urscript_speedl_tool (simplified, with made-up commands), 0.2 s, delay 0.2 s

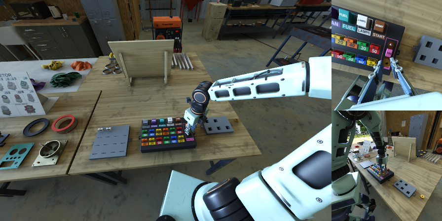R 140 554 316, -1 100 1, 81 0 58, 25. Base. Camera 656, 0 77 64, 100 0 0

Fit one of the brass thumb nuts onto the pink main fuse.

speedl(in_tool([0.000, -0.001, 0.017, 0.00, 0.00, 0.00]), a=5)
rq_move(255)
set_base([0.000, 0.000, 0.00])
